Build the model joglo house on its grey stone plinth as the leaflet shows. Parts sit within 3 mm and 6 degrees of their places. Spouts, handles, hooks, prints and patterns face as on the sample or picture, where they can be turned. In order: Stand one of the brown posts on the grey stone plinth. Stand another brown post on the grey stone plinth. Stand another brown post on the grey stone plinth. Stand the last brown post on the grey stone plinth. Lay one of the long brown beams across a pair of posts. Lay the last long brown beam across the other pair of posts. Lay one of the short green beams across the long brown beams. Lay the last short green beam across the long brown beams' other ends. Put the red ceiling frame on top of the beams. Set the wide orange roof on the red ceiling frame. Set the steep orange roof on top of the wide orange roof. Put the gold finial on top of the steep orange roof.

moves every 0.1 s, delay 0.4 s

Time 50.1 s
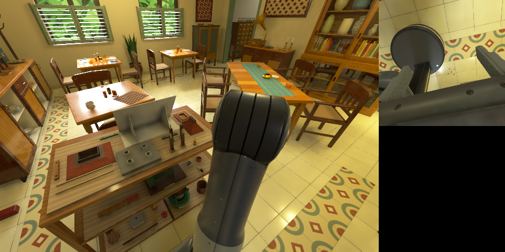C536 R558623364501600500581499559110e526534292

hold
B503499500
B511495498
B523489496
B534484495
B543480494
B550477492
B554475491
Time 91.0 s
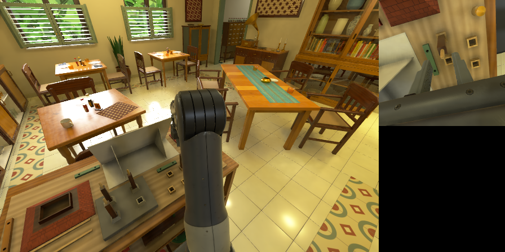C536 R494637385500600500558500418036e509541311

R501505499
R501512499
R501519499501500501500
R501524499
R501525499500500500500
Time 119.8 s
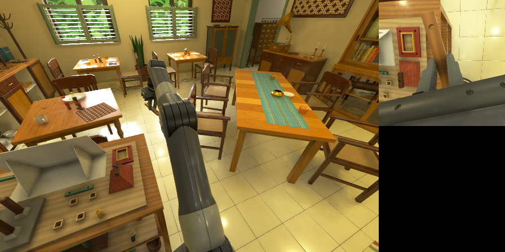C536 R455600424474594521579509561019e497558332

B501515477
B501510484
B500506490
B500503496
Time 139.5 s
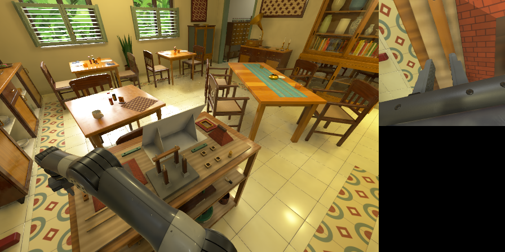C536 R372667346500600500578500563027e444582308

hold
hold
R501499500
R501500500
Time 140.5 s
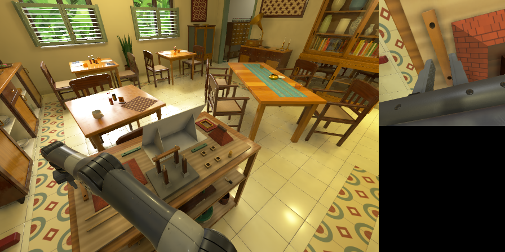C536 R370669354500600500577500563027e442592313

R502504500
hold
hold
R501499500500500500473
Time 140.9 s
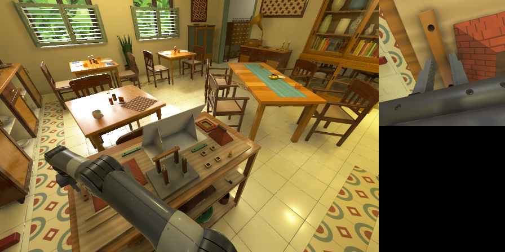C536 R370675353500600500577500563027e442594313

R501499500
hold
hold
hold
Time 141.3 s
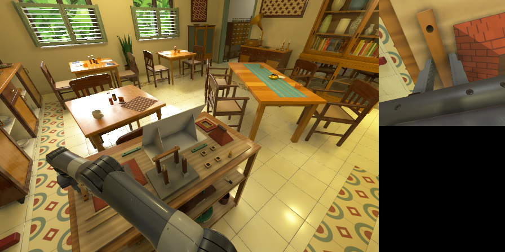C536 R370676353500600500577500563027e441595314

hold
R502492500
R504485499500498500500
R514476498500495500500
R525470497500492500500
R535466496500488501500
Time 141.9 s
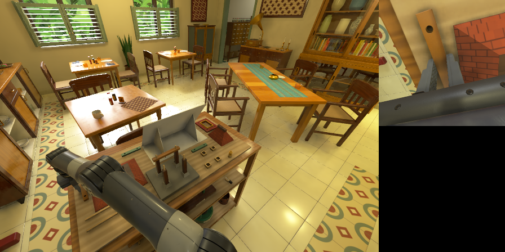C536 R370676354501600500577499563019e441595314

R543467495499485500500
R546468495499484500500
R545470495500483499500
R545471495500482499500
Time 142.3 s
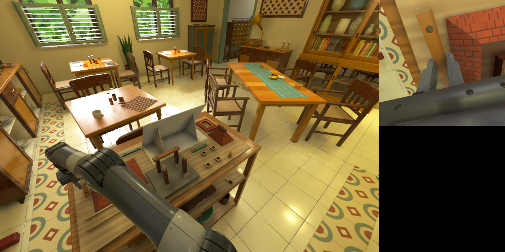C536 R376667353500600501573499569019e446583312

R544473495500482500500
R544474497500482500500
R544475498500481499500
R543477499500481499500
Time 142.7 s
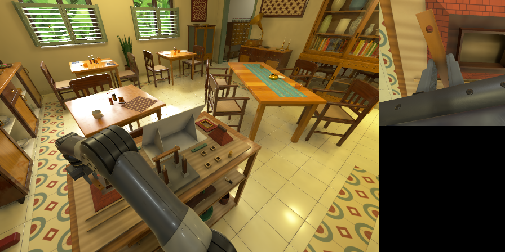C536 R395653351500600500554500584019e460562308

R543479500500482500500
R544482502499482500500
R545483504500482499500
R545485506500482499500
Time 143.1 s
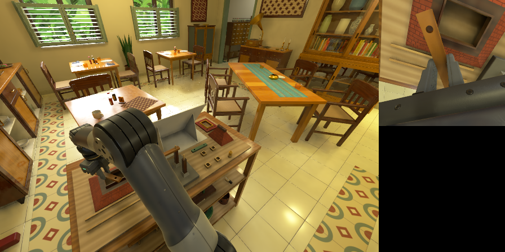C536 R414642349500600501528499596019e475548303

R546487507500482500500
R548490510500482500500
R549491512500481499500
R549494513500482499500
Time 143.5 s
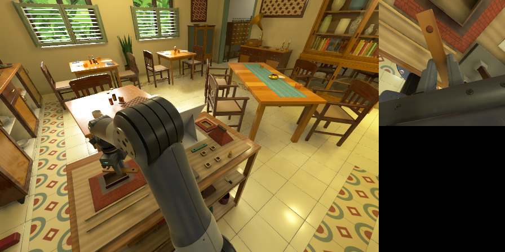C536 R433634350500600501500499600019e489540297

R551496515500483500500
R551497516500484500500
R551498516500485500500
R544501514501487499500
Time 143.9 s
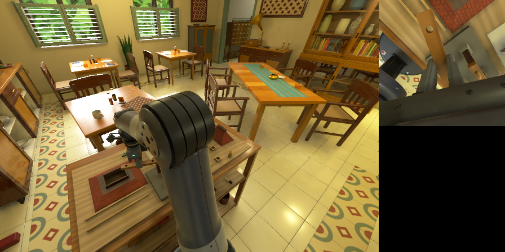C536 R453629354500600500472500596019e500535293

R536504511501490499500
R523506507
R510506504500498500500
R503504501
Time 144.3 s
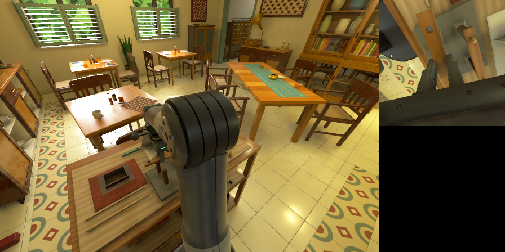C536 R476628360499600500450500586019e508534291

hold
hold
hold
hold
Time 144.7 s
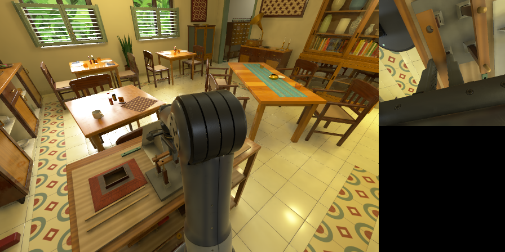C536 R487631364500600501442499581019e510534292

R500500500
R499501500
hold
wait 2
R500503501
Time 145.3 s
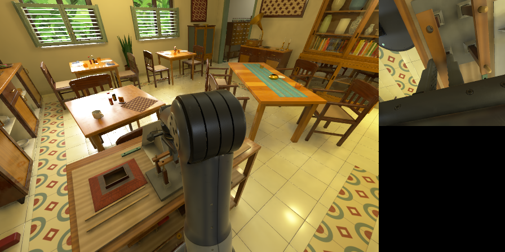C536 R487631364500600501441500581019e510534292

R500507502
R501509501
R501510500
R501512499
R501514499
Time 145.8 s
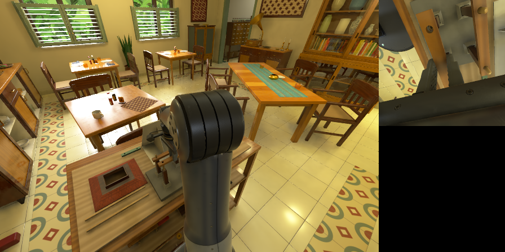C536 R486632364500600500441500581019e510534293

R502516499
R502517499
R501516499
R500514499
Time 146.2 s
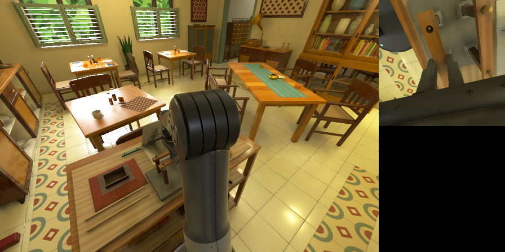C536 R486637364500600501441499581019e509535295

R500509499
hold
hold
R500504499500500500514
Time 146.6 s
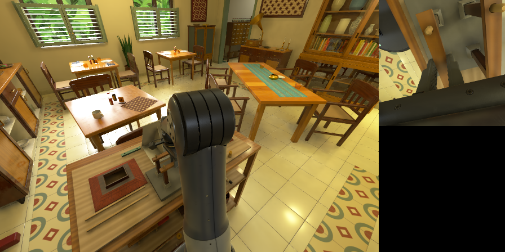C536 R487642364500600501441499581019e508536298

R500501499
R500500499
R501498500
hold
hold
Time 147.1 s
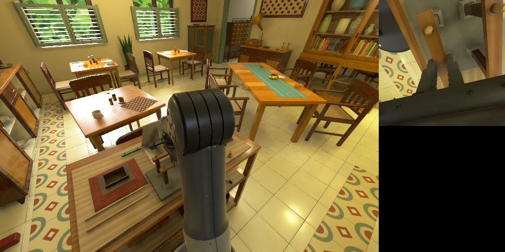C536 R487643364501600501441500581023e508536298

hold
hold
R500493500500500500503
R501485501
R504478507
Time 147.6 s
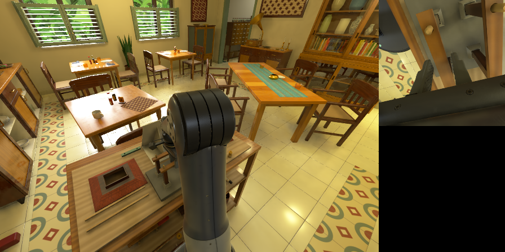C536 R487642364500600501441499581033e508536298

R508474516
R514478528
R519486538500501501500
R522497543
R523504545
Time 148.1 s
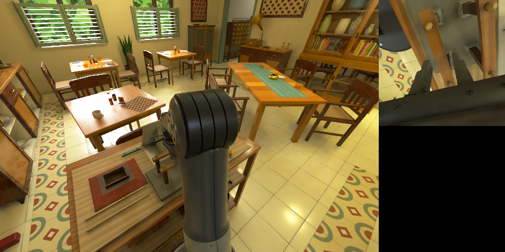C536 R488637365500600501441499581036e509535296

R522513543
R520519540
R519525538500501499500
R518529535
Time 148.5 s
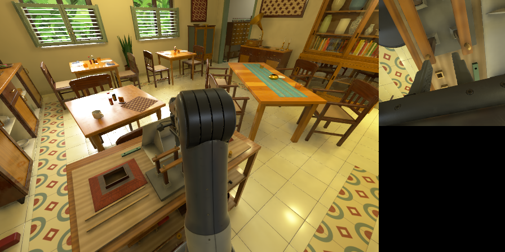C536 R495630381499600501442499581036e510538304

R517533533
R516535531
R516536530
R515536529
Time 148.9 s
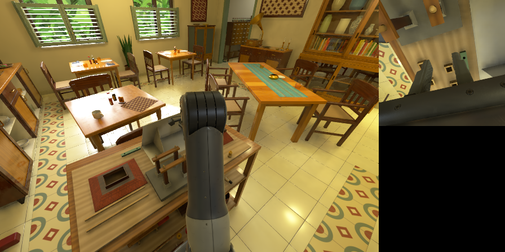C536 R504638399500600500442500582036e512547321

R512534525
R509530519
R506521511
R503512504
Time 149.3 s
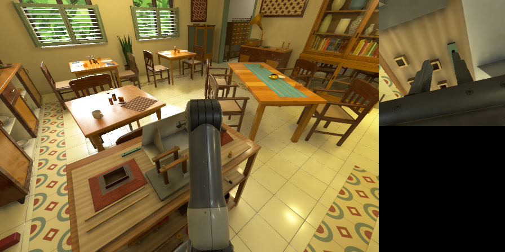C536 R512654413500600500443500582036e514559336

R501505501
hold
hold
hold
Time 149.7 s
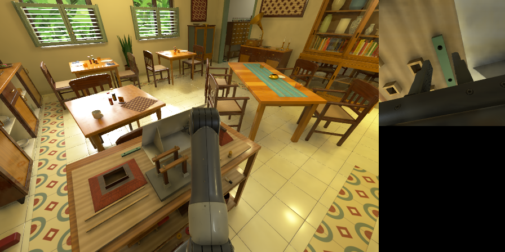C536 R516667422500600500443500582036e516571346

hold
hold
hold
R500498498
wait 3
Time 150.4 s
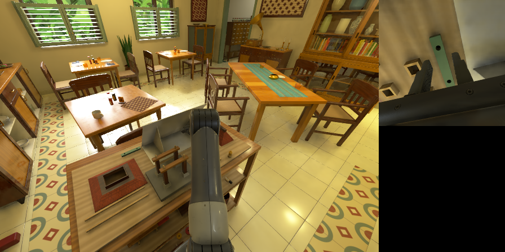C536 R516668422500600500443500582036e517572346

R502504499500501501500
R503509499
R502514499
R501515499
R500513499
